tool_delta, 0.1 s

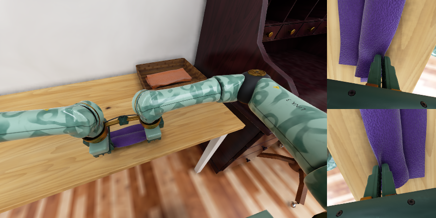R -51 428 261, -6 99 13, -30 -14 94, 4. L -207 430 214, -4 99 14, 30 15 -94, 4. Base. Head -14 46. Camera 1238, 0 72 70, 100 0 0

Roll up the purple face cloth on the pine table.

R500498500500500500499 L500502500500500500498 B500500500 E501500
